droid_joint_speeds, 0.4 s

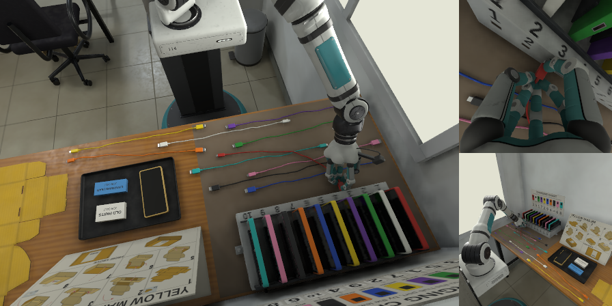R joints -40 57 75 128 -30 11, 698 405 846, 58 -3 -82, -28 -95 -16, 3, tips 0 -14 145, 35 -12 147, 9 8 146, 0 3 149, -4 -4 150. Torso joints 675. Base. Camera 843 25 1599, -38 6 -92, 20 98 -2

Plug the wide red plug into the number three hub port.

[-0.04, -0.03, 0.13, -0.55, 0.05, 0.56, 0.98, 0.000, 0.000, 0.000, 0.000, 0.000, 0.000, 0.000, 0.000, 0.000, 0.000, 0.000, 0.000, 0.000, 0.000, 0.000, 0.000, 0.000, 0.000, 0.000]
